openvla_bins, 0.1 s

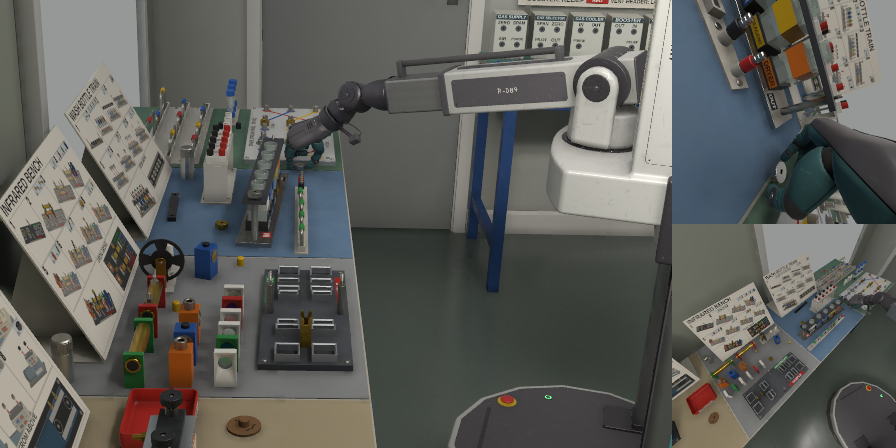R -88 -145 2526, -16 65 74, -96 8 -28, 18, tips 15 21 122, 15 73 123, 6 36 87, -8 31 79, -18 32 71. Base. Camera 849, 3 -92 -38

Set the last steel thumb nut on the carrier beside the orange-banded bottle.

128 128 128 128 128 128 28 128 131 128 128 125 128 128 128 128 128 128 128 128 128 128 128 128 128
